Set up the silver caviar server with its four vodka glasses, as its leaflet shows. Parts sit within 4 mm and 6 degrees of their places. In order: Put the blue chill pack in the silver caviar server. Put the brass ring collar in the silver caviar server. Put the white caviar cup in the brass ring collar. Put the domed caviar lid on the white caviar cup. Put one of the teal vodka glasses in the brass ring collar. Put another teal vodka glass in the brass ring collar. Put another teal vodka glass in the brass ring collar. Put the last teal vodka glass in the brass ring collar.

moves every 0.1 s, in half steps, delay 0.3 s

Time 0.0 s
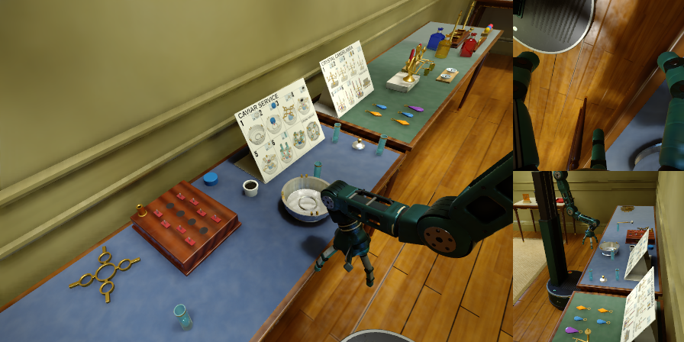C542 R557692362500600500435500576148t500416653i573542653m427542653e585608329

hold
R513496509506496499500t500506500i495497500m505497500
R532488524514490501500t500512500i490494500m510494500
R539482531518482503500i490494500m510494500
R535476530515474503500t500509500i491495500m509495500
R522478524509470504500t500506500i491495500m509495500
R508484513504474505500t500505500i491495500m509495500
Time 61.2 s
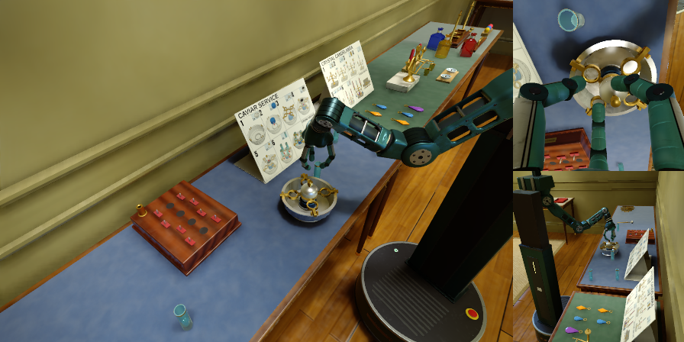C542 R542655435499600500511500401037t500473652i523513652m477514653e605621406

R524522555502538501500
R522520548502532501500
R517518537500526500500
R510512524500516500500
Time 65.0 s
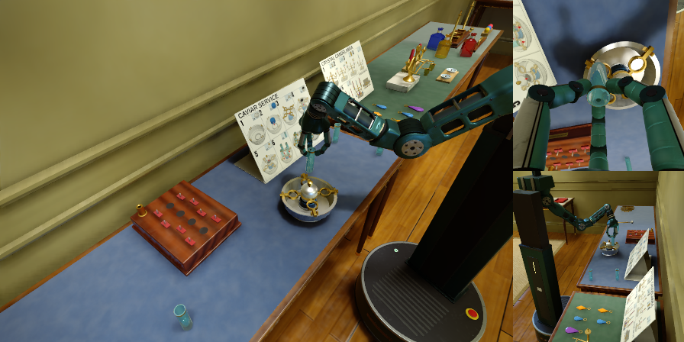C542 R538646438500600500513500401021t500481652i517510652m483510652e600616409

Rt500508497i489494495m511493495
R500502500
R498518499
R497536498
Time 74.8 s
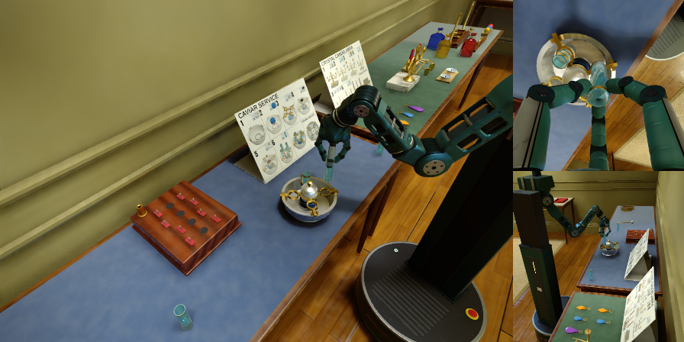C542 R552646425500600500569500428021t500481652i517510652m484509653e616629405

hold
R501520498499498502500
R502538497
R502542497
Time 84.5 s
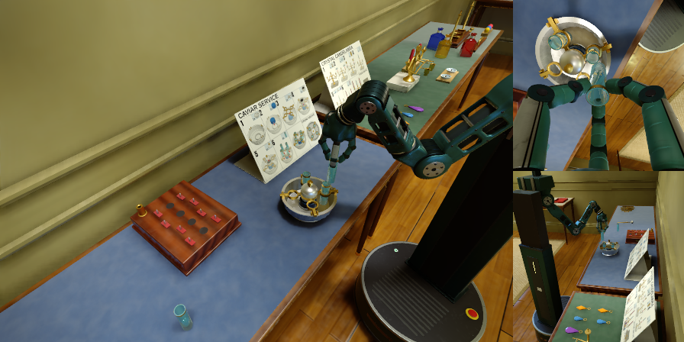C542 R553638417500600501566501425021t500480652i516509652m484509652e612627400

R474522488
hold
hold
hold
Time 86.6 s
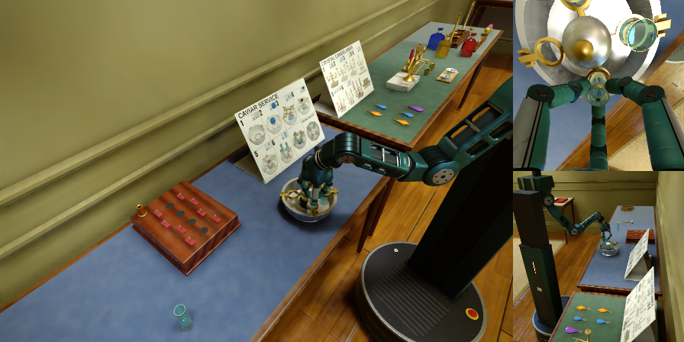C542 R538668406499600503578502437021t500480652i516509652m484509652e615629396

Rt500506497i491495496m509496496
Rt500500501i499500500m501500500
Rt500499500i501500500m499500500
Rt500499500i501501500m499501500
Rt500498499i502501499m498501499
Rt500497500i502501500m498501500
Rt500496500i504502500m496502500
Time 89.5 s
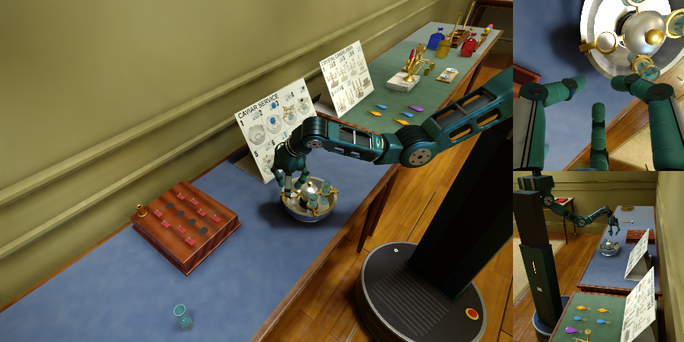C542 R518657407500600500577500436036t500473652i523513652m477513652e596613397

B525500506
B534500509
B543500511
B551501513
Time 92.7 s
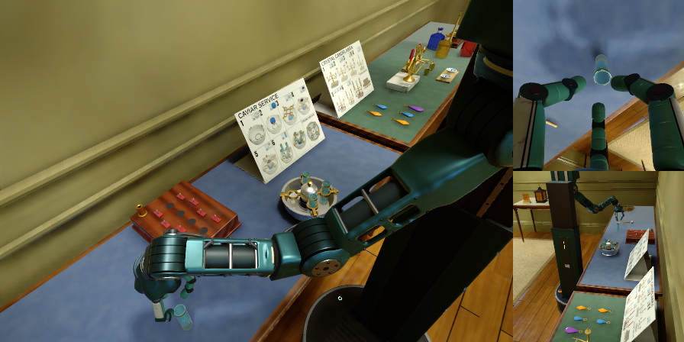C542 R445662320500600500587500451036t500473652i523513652m477513652e524616323

R500524500t500505500i496497500m504498500
Rt500505500i496497500m504498500
Ri496497500m504498500
Rt500501500i499500500m501500500
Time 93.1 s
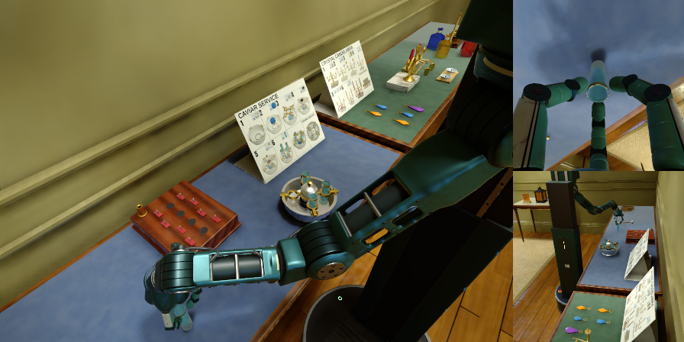C542 R446673320500600500587500451030t500477652i520512653m480512652e526618324

Rt500505498i493496497m507496497
Rt500510495i487493493m513493493
Rt500513493i483490490m517490490
Ri484491491
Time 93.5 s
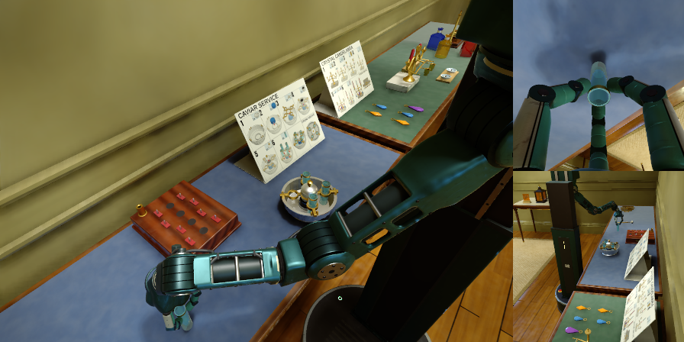C542 R446674320500600500587500451025t500480653i518510653m482511653e526618324

R500496500t500508497i489494495m511494495
R500486500t500508497
R502474501
R511468513500504500500
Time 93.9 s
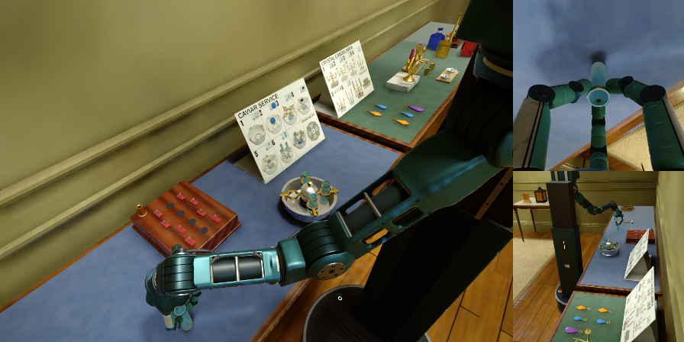C542 R446674320500600500587500451022t500481652i517510652m483510652e527618324

R522468528501510498500
R540472551501520498500
R554476569500528500500t500510496i488493494m512493494
R564480581500530500500t500511495i486492493m514492493
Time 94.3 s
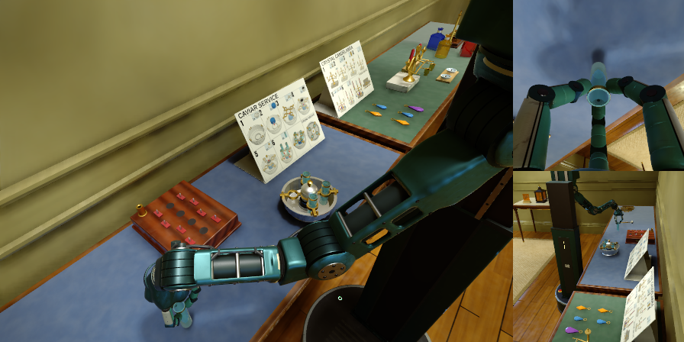C542 R447669321499600500587500450022t500481652i517510652m483510652e527619324

R568478584501532498500t500512494i485491491m515491491
R568476584500532497500
R568476584500532497500
R566478585501532498500i485491492m515491492
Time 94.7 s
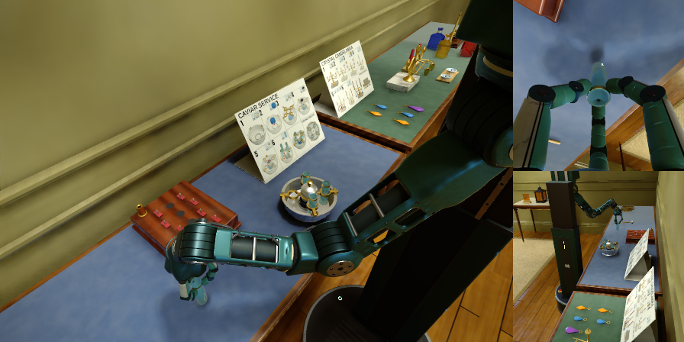C542 R457664335499600500576501435022t500481652i517510652m483510652e534625330

R566478585501534498500
R566478585501534498500
R568476587501534498500
R566476585501532498500
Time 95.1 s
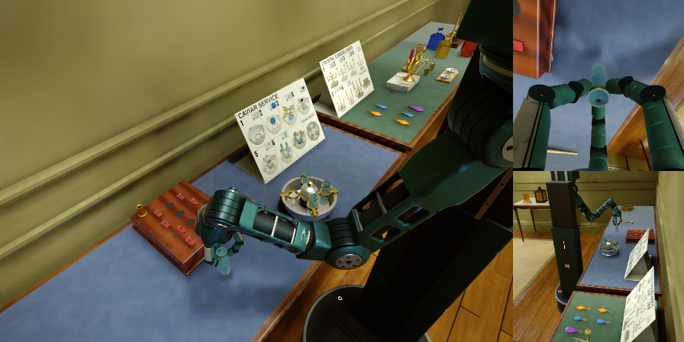C542 R472659353499600500559500419022t500481652i517510652m483510652e542630336

R566478585501532498500
R566478585501532498500
R566478585501532498500
R566478585501532498500
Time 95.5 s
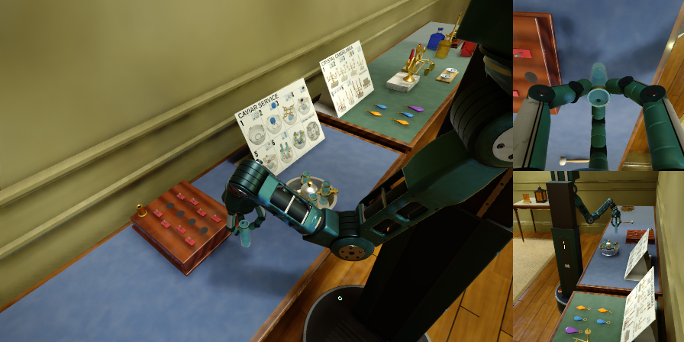C542 R486654371499600500537500407022t500481652i517510652m483510652e547633343

R568476584501532498500
R568476584500532500500
R566480585500534500500
R565490584501532498500
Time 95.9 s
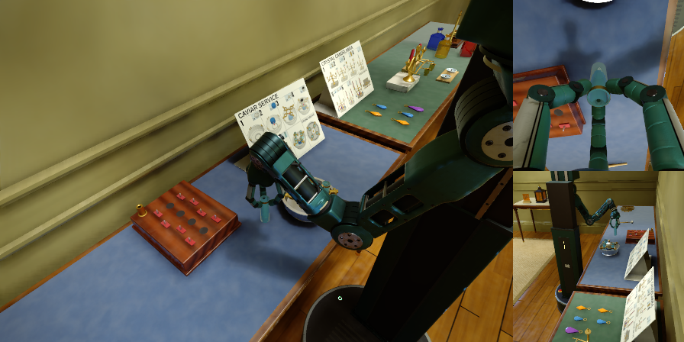C542 R500650390500600500514500401022t500481652i517510652m483510652e550633350

R563496580501530498500t500510496i487493494m512492494
R553502566501524498500t500508497i489493495m511493495
R540504547501518498500t500510496i487492494m513492494
R521504525501510498500t500511495i485491492m514491493
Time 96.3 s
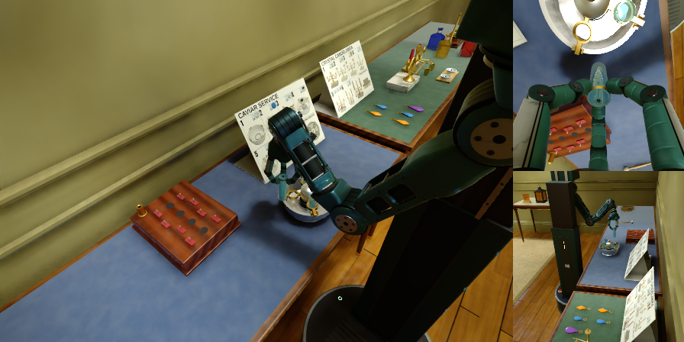C542 R515646408499600500489500401022t500481652i517510652m483510652e552631360

Rt500510495i487492493m513492493
Rt500511495i486491492m514491492
Rt500512495i485491492m515490492
hold
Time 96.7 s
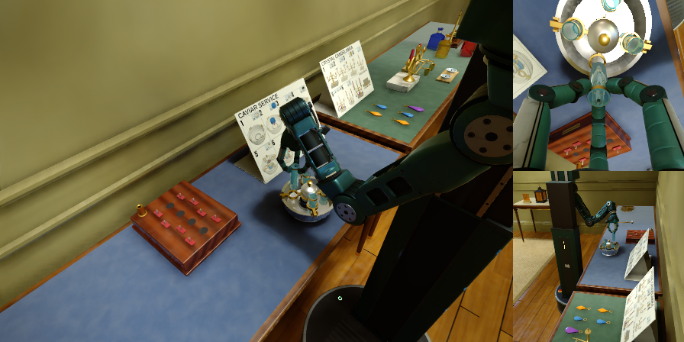C542 R524646419500600500475500403022t500481652i517510652m483510652e555631365

hold
R500518500
R497536500
R497540500500502500500
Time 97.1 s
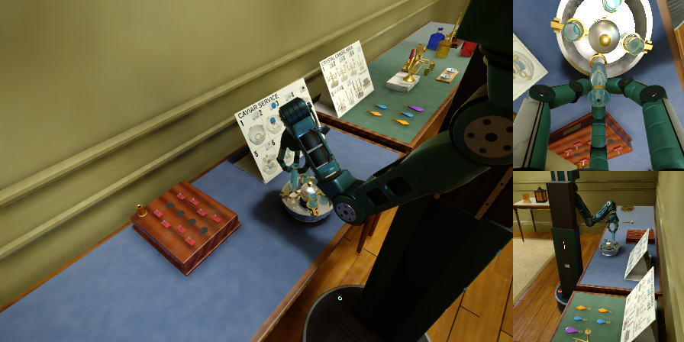C542 R523646419500600500475500403022t500481652i517510652m483510652e555631365

R497532500t500510495i487492493m512492493
R500528500500500500500t500508496i490494495m510493495
R500528500m510493495
R500534500m510493495
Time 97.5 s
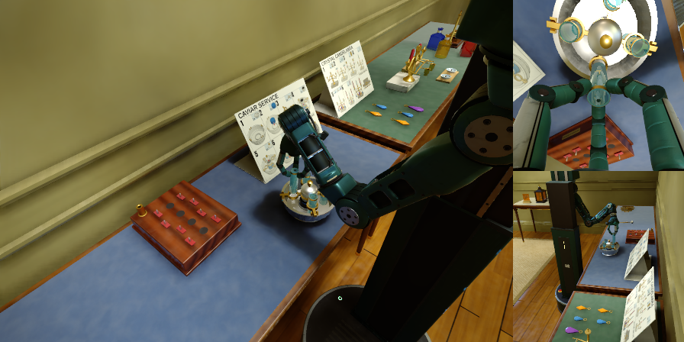C542 R523652419500600500475500403022t500481652i517510652m483510652e557632363

R500540500m510493495
R501544498
R500542500
R500532500
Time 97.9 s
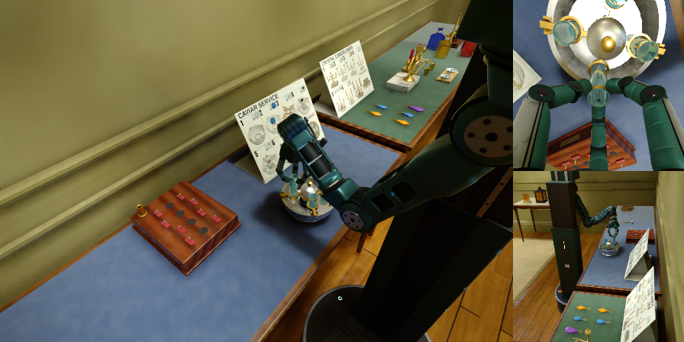C542 R523659419501600500475500403022t500481652i517510652m483510652e559633361

R500522500
R500510500
hold
Rt500509496i489493494m511492494
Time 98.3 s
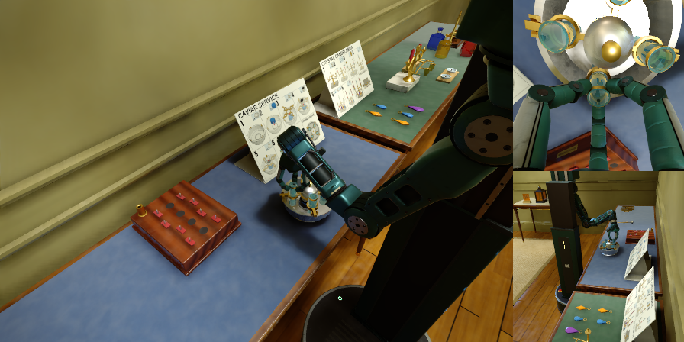C542 R523667419501600500475500403022t500481652i517510652m483510652e561635359

Rt500508497i490494495m510493495
Rt500506497i492495496m507495496
Rt500502499i497498499m503498499
Rt500499500i501500500m499500500
Rt500499500i501501500
Rt500498500i502501500m498501500
Rt500498500i502501500m498501500
Rt500496500i503502500m497502500
Rt500497500m498501500
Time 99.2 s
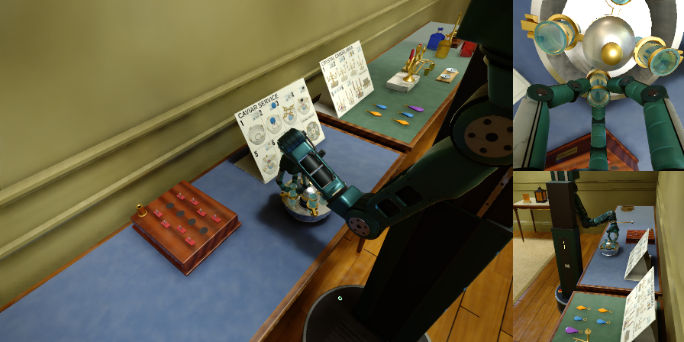C542 R523669419501600500475500403026t500479652i519511652m481511652e562635358

Rm498501500
Rt500499500
Ri501501500
hold
R500496500t500499500
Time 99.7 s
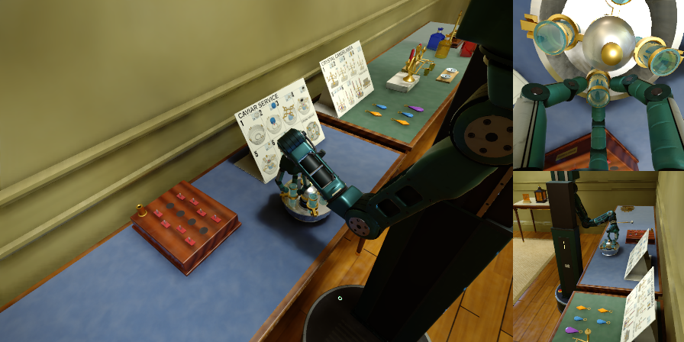C542 R523669419501600500475500403033t500475652i522512652m478513652e562635358

R500480500
R500458500t500497500i503502500m497502500
R500434500t500491500i507504500m492504500
R500418500t500486500i512507500m488507500
R499412502499500502500t500483500i515509500m485509500
R500416500t500483500i516509500m484509500
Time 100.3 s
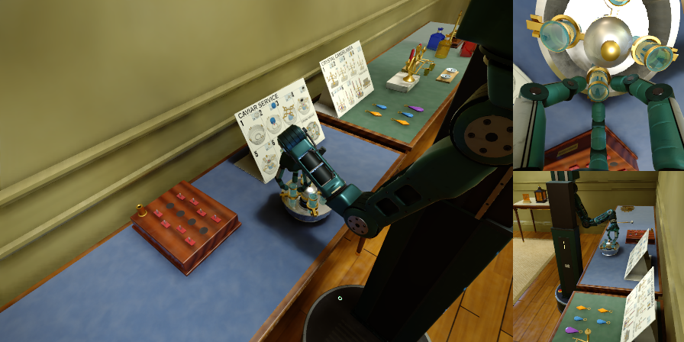C542 R523664419500600500475500403035t500474652i523513652m478513652e560635359

R502430501t500482500i516509500m484510500
R500448500t500486500i513508500m487508500
R500472500
hold
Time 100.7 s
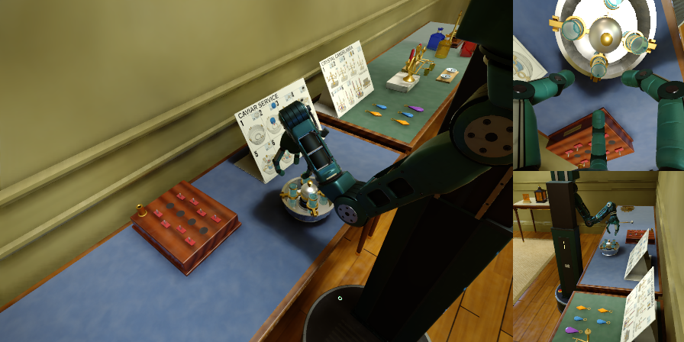C542 R523647419499600500475500403070t500456652i537522653m463522652e555630365

hold
hold
hold
hold
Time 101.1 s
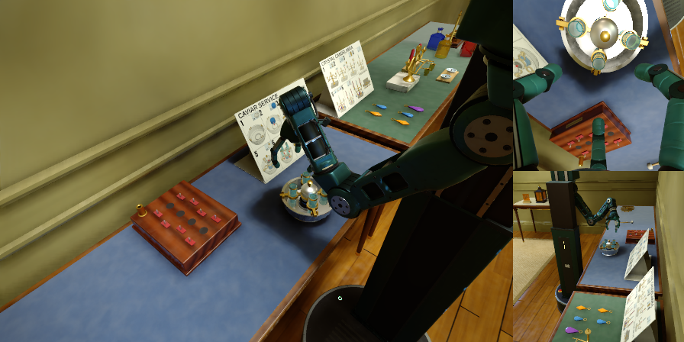C542 R523640419500600500475500403099t500442652i550529653m450529653e552628368

hold
hold
hold
hold
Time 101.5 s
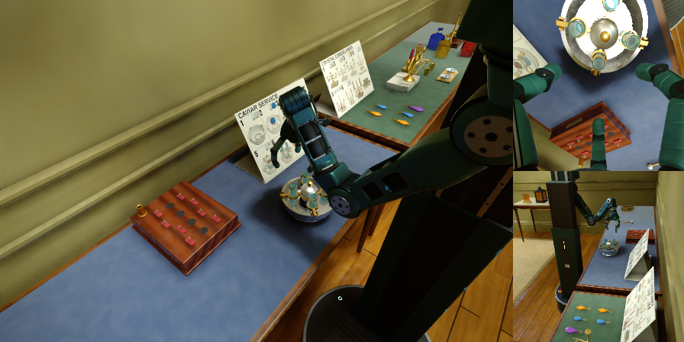C542 R523640419500600500475500403099t500442652i550529653m450529652e552628368

hold
hold
hold
hold
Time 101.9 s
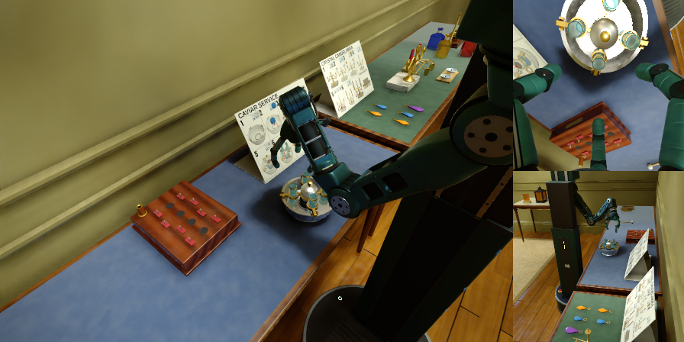C542 R523640419500600500475500403099t500442652i550529653m450529652e552628368

done
